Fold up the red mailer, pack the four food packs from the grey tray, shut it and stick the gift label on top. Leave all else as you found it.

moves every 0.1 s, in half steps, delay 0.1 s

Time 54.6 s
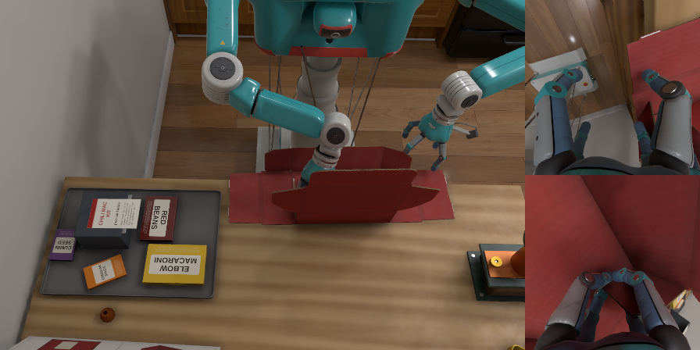C559 R529766386473584453407464489001t500494622i508500622m500508622r492500623e478708438 L604760421481598489547499411105t500559623i559500623m500441623r442500624e676692456

L448482466
L444494482r498500499
L443500491
L449508501r497500499
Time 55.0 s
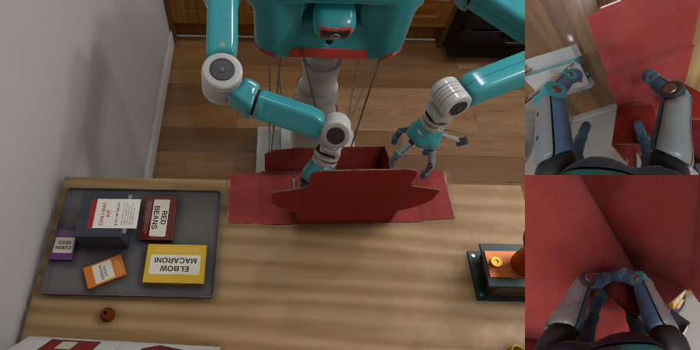C559 R529766386473584453407464489001t500494622i508500622m500508622r492500623e478708438 L592757415481598489547499412105t500559623i559500623m500441623r442500623e667693448

L453514510
L461518517
L468518521r497500500
L478516520
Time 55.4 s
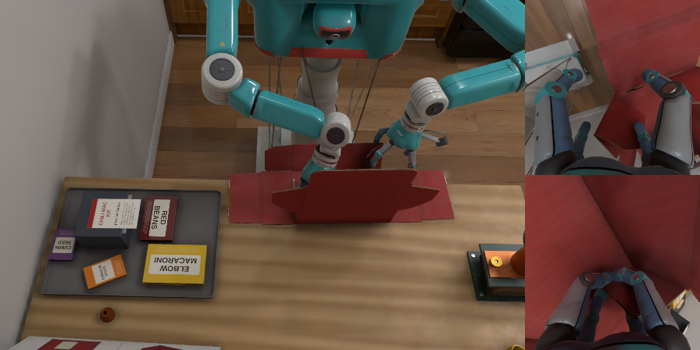C559 R529766386473584453407464489001t500494622i508500622m500508622r492500623e478708438 L583760418481598489547499412105t500559623i559500623m500441623r440500623e661697444

L486514517
L494508510
hold
L501500498r501500500
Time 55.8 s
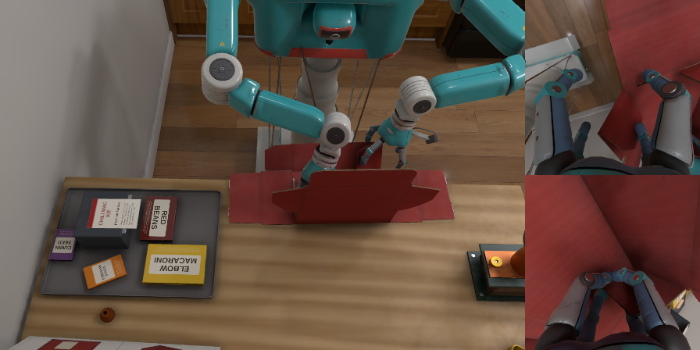C559 R529766386473584453407464489001t500494622i508500622m500508622r492500623e478708438 L580763421481598489547499412105t500559623i559500623m500441623r439500623e660698443

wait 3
Lr502500500
L500502496
hold
hold
